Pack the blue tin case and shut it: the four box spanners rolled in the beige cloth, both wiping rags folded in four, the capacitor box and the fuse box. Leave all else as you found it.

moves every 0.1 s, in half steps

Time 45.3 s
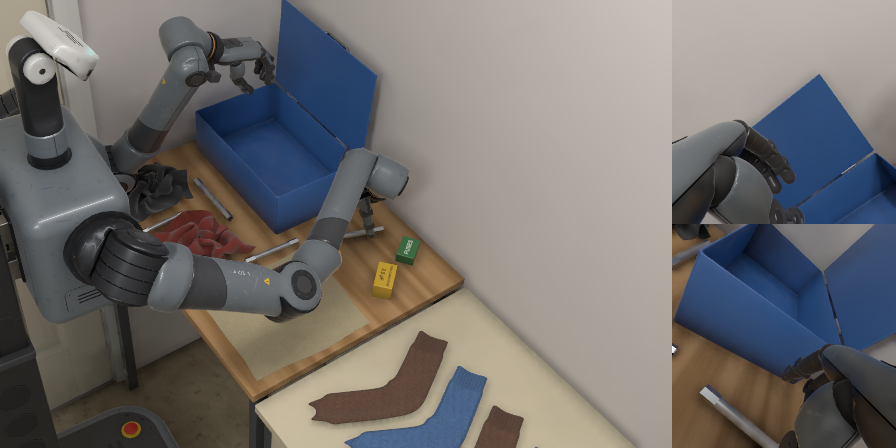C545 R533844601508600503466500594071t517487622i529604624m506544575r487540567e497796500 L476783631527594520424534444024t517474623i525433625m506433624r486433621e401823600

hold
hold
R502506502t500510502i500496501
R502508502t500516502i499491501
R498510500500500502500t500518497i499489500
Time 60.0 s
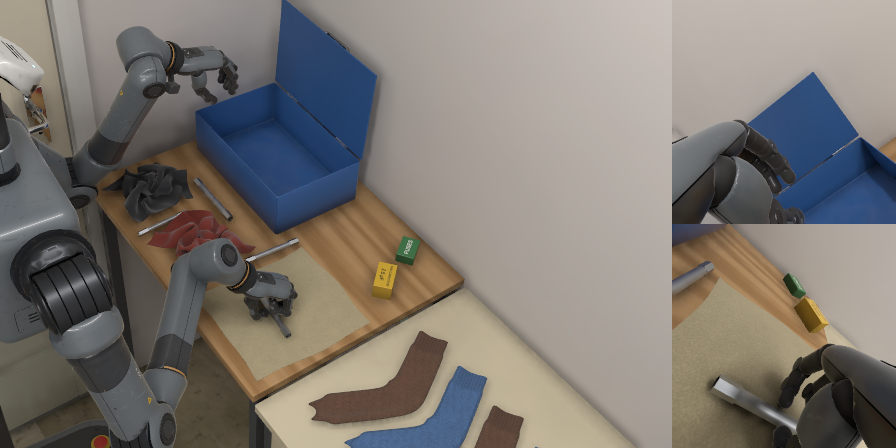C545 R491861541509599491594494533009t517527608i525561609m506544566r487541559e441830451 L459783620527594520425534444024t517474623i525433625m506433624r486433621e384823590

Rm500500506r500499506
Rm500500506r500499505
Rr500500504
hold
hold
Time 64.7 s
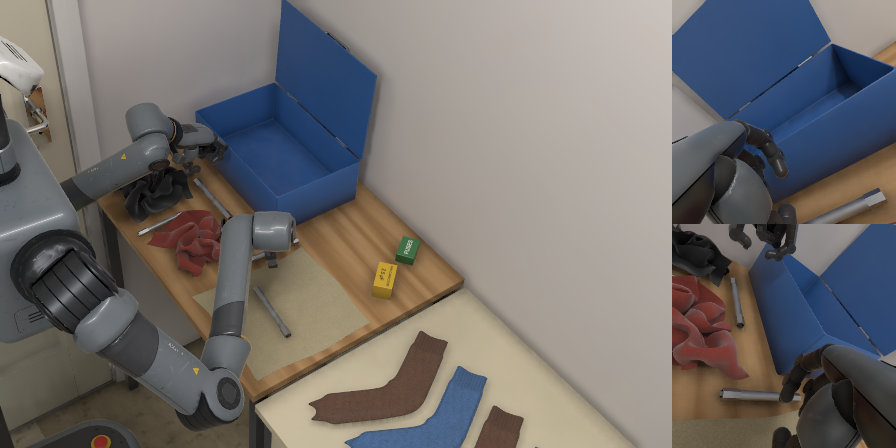C545 R488848573503600509501491600013t517526608i526566609m506544574r487541567e468816458 L450835621510599510431514429014t518475608i526432609m506456575r487460567e353834572

R499514538502468502500 L505548509495498503500e493498503
R499514538502468502500 L506546511495498503500e492496513
R497512540502468502500 L508546512495496505500e500498510
R497512538500468502500 L510546512495496505500
R500512535500472502500 L510542510495498503500
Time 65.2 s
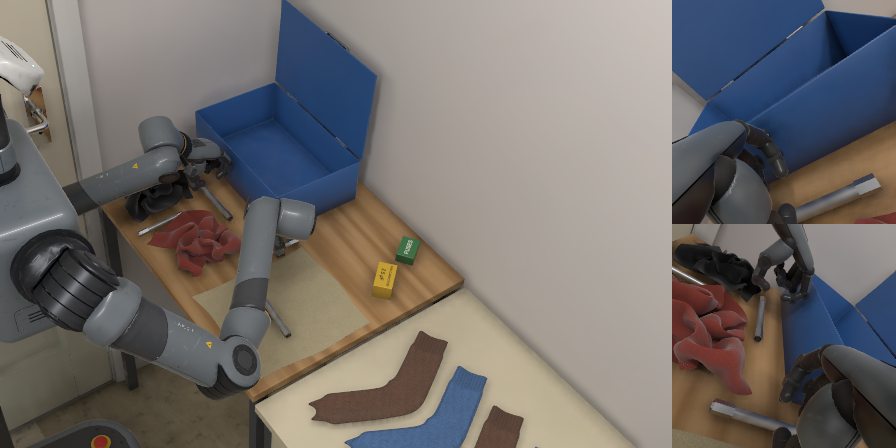C545 R488852584498600509471490595013t517526608i526566609m506544574r487541567e474810470 L452848623505600506433508426014t518475608i526432609m506456575r487460567e353833574

R499508526502478502500 L506532509495498503500
R499504516502486502500 L503520507
R499502508
R500500502
R500500500500500500500
hold
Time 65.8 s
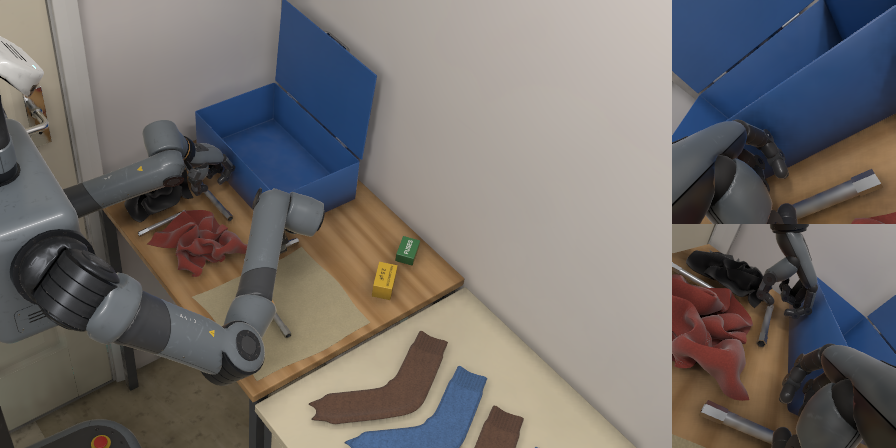C545 R487853587496599510463489592013t517526608i526566609m506544574r487541567e475808476 L452852624504600504433506426014t518475608i526433609m506456575r487460567e354833574

R500502500 L500504500i500499500
R500506500 L502508500
R500514500498500500500 L502514500
R500518500 L500520500
R500520502498500500500 L500526500
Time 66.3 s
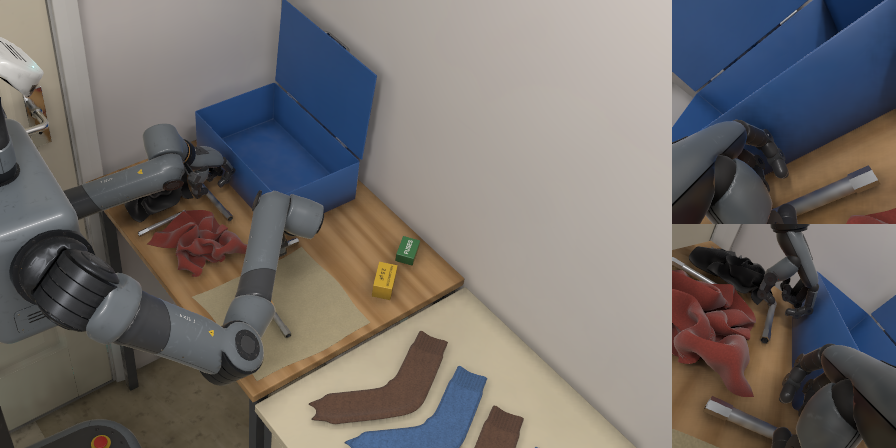C545 R487855587497600509463490592013t517526608i526566609m506544574r487541567e475809476 L452854624504600504433506426014t517475608i526433609m506456575r487460567e353834573

R500520500 L502526500i500499500
R500520500498500498500 L502524498
R500522500496500497500 L502524498i500498500
R500520500 L502522500
R500514500 L502516500
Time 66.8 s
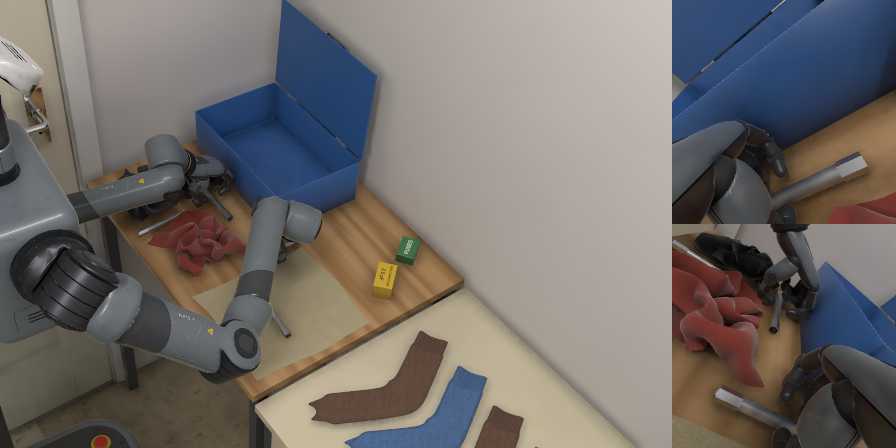C545 R487861587498600507463493593013t517526608i526566609m506544574r487541567e474810478 L453861624504600504433506426014t517475608i526433609m506456575r487460567e352834572

R500510500 L502512500
hold
hold
hold
Rt500501500 Lt500501500
R502502502498500500500
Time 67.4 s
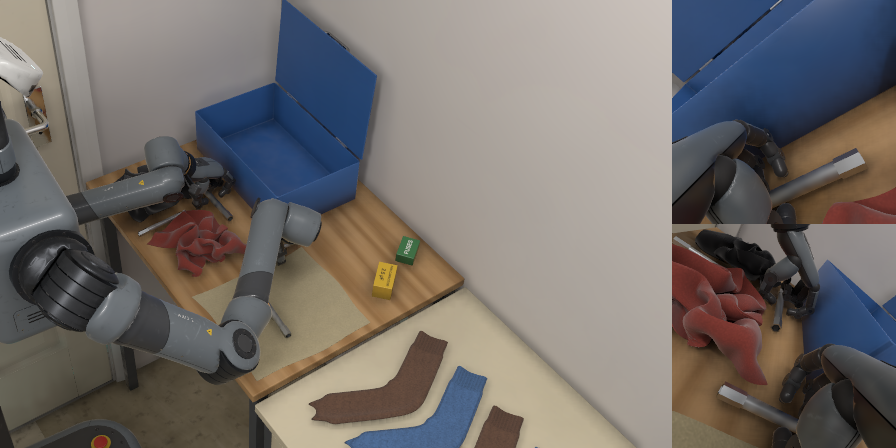C545 R487862587498600507463493593012t517526607i526566609m506544574r487541567e474810478 L453862624505600504433506426014t517475607i526432609m506456575r487460567e352834571

R502502502496500499500t501501500 L502504500
R502502502496500499500 L502502500t500501501
hold
R500502500498500500500
Rt500500501 Li500500501
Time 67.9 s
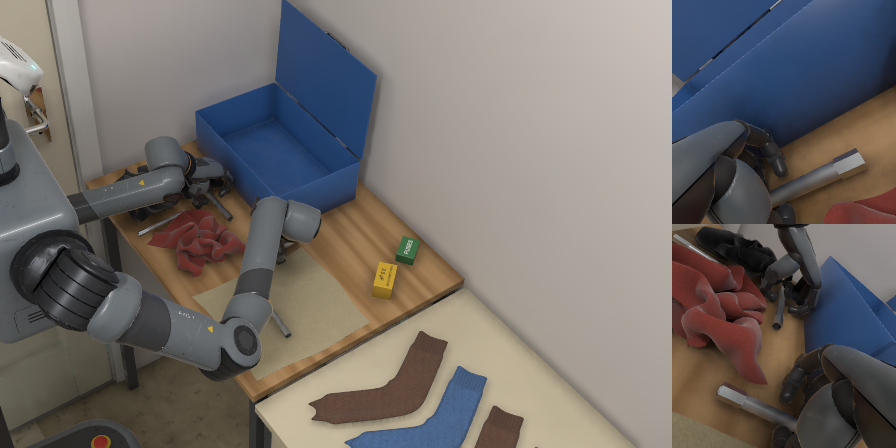C545 R487862587498600504463496593012t518527607i526566609m506544574r487541567e474809479 L453862624504600504433506426014t517475607i526432609m506456575r487460567e352834571

Lt500501501
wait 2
Rt500504500i500495500 Lt500495500i499506499
hold
Ri500495500 Li499506499
Rt500502500i500495500 Li499505500
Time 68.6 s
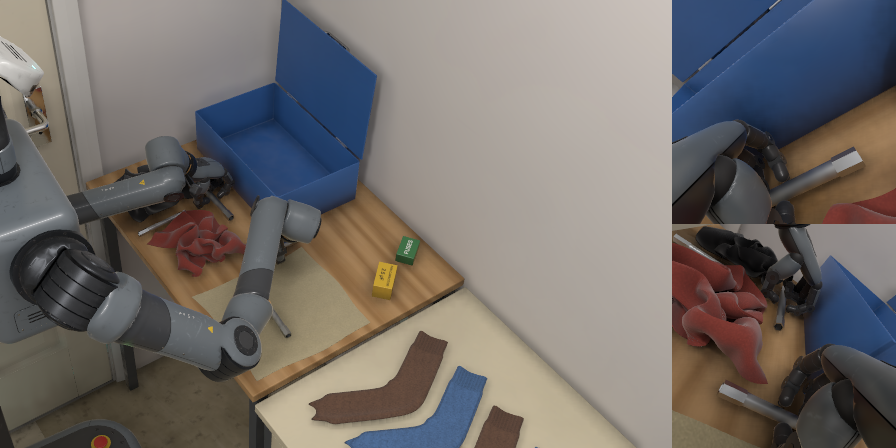C545 R487862587499600504463496593006t518530608i525561609m506544574r487541567e474809479 L453862624504600504433506426008t517471607i525438609m506456575r487460567e352834572

Rt500502500i500495500 Li499505500
Ri500495500 Lt500502500i500501500
Rt500498500i500499499 Lt501500500i500501499m500500499r500500499
Rt500500499i500498498m500500499r500500499 Lt501498499i500502498m500500497r500500497
Rt500502499i500497498m500500497r500500497
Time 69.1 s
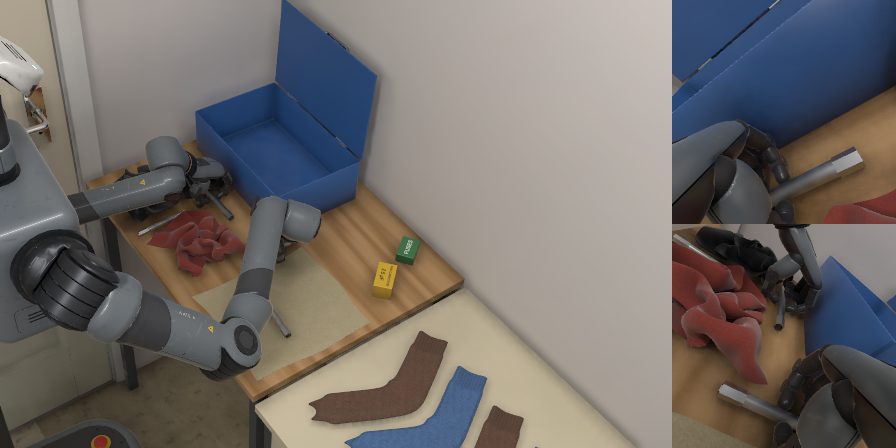C545 R487862587498600504463496593004t518530607i525558609m506544574r487541566e474809479 L453862624504600504433506426006t517471607i525440609m506456574r487460566e352834572

Rt500504499i500496498 Lt500497499i499504498m500500497r500500497
Rm500500497r500500497 Li500504499m500500497r500500497
Rm500500497r500500497 Lm500500497
Rm500500497 Lm500500497r500500497
Rm500500497r500500497 Lm500500497r500500497
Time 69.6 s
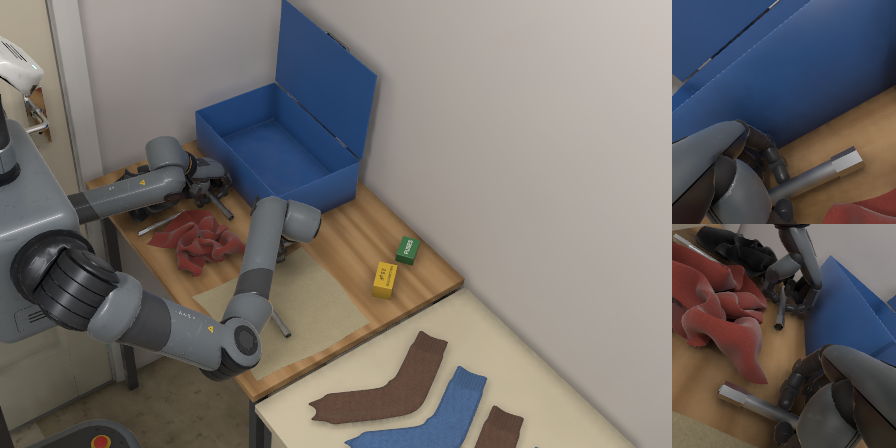C545 R487862587498600504463496593003t517531607i525557608m506544569r487541562e474809479 L453862624504600504433506426005t517470607i525441609m506456569r487460561e352834572

Ri500496499m500500497r500500497
R500498500 L500496502m500500497r500499498
R500490500 L500490500
R500482500t501504499m500501498r500501499 L500484500
R500480502 L500480500
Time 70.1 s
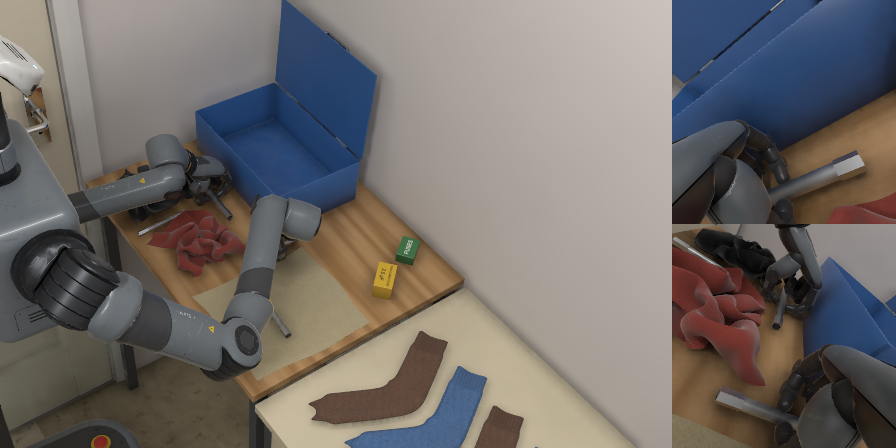C545 R487860587499600504463496593002t517531607i525556609m506544566r487541559e474809478 L453860624504600504433506426005t517470607i525441609m506456565r487459558e352834572

R500480502 L500480500
R500480500 L500480500
R500482500 L500480500
R500482500 L500480500
R500480500t501505498i500496498r500501500 L500482500
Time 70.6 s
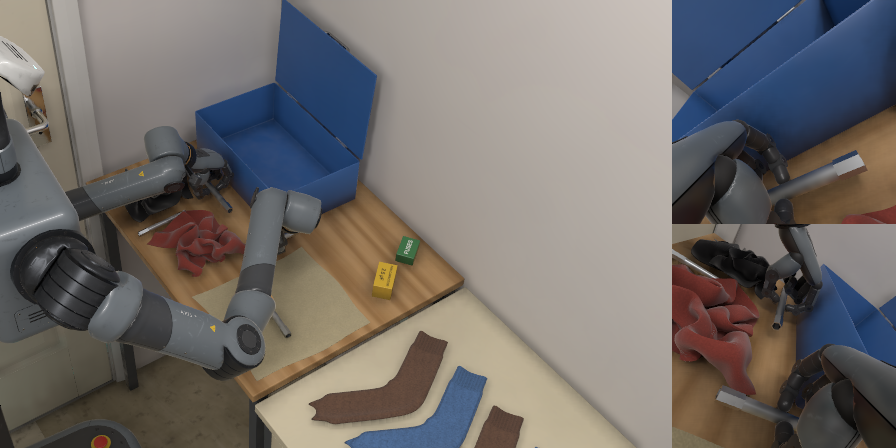C545 R487856587498600504463496593003t517532607i525556609m506545565r487542558e475808478 L453855624504600504433506426005t517470607i525441609m506456565r487459558e354834573

R500480500 L500482500
R500486500 L500484500
hold
R498498500
hold
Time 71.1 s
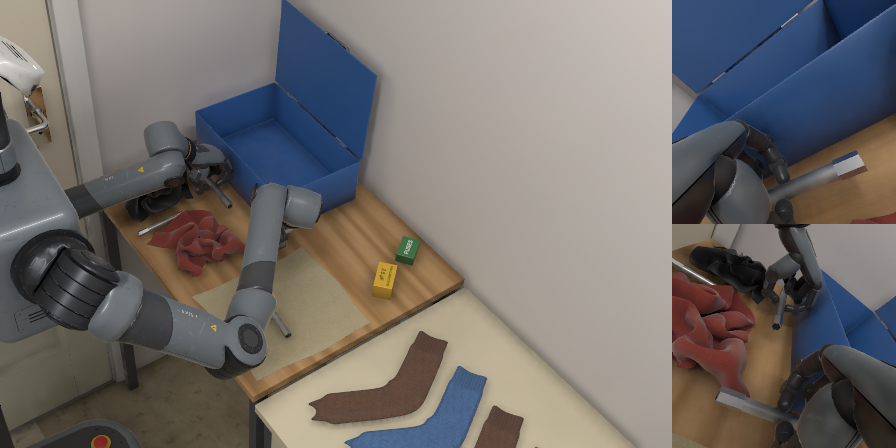C545 R487852587498600504463496593002t517532607i525556609m506545565r487543558e476807478 L453852624504600504433506426005t517470607i525441609m506456565r487459558e354834573

hold
R502500490502508500500
R503498480504516499500
R503494470506522499500
R502492464506526499500
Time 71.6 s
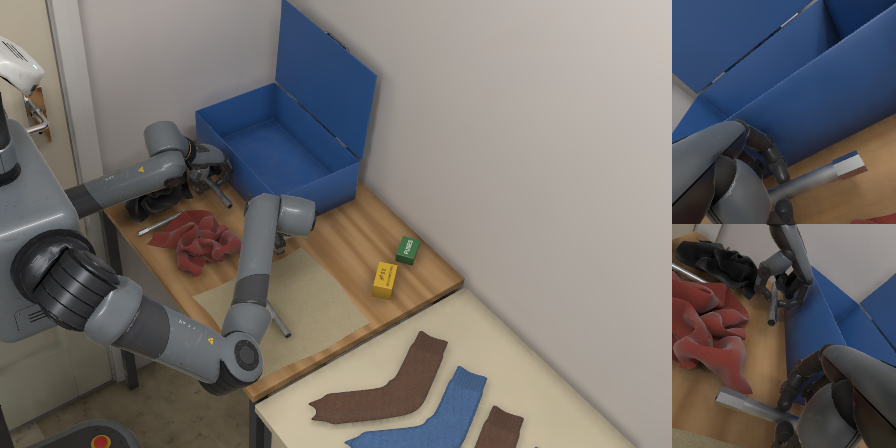C545 R488852582500600507475493597002t517532607i525556609m506545565r487543558e475809471 L453852624504600504433506426005t517470607i525441609m506456565r487459558e354834573

R503494462506528499500
R503494462506530499500
R503494462506530499500
R504494464509530497500
R505494462509530497500
